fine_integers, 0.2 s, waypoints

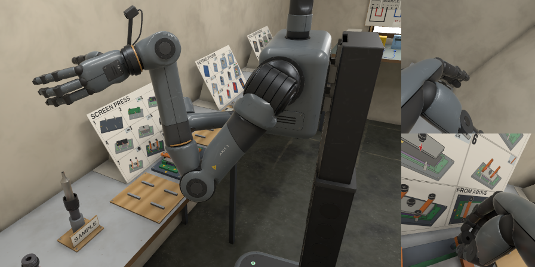R 520 -136 865, 1 0 -100, 62 -78 1, 17, tips 17 31 123, 25 65 124, 6 64 124, -14 43 56. L 483 432 1347, 98 6 -17, 9 -98 16, 96, tips 17 13 122, 29 -106 123, 6 -107 125, -18 -107 121. Base. Camera -34 920 1545, 34 -81 -48, -93 -37 -3
51978,-13568,86470,29633,10303,64,1734,1699,3057,12332,2514,6486,12437,560,6397,12395,-1356,4277,5621,48345,43211,134674,23346,2641,19839,9600,1685,1262,12196,2906,-10597,12349,560,-10689,12459,-1799,-10703,12099,0,0,0

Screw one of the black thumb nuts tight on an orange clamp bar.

51978,-13699,86458,29106,11714,64,1792,1699,2957,12331,2514,6586,12437,560,6497,12395,-1341,4249,5655,48352,43164,134685,23346,2634,19844,9600,1683,1261,12197,2905,-10594,12350,560,-10686,12460,-1800,-10704,12098,4,-5,-4
